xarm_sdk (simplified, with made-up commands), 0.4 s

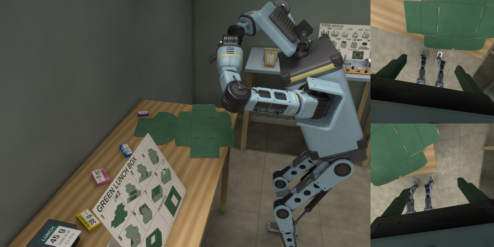R 423 -256 268, 0 0 -100, 0 -100 0, 110. L 422 91 308, 0 0 -100, 0 -100 0, 110. Base. Camera 314 1479 904, 19 -84 -50, -98 -21 -2
right.set_servo_cartesian([422.8, -256.0, 268.2, 180.0, 0.0, 0.0])
right.set_gripper_position(850)
left.set_servo_cartesian([422.0, 91.0, 307.5, 179.9, 0.0, 0.1])
left.set_gripper_position(850)
base.move(0.0, 0.0, 0.0)

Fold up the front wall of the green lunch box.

right.set_servo_cartesian([423.3, -256.2, 268.2, 180.0, -0.1, 0.0])
left.set_servo_cartesian([422.3, 91.1, 307.5, 179.9, 0.0, 0.1])
base.move(16.4, -55.3, 4.7)
